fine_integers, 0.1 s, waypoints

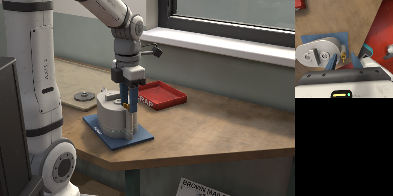R 386 -113 124, 0 0 -100, -76 -65 0, 44. Camera -571 -336 573, 90 16 -40, 18 -98 0
38560,-11329,12418,28478,-13192,53,4444

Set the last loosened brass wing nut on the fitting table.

38451,-11325,12378,28543,-13086,9,184
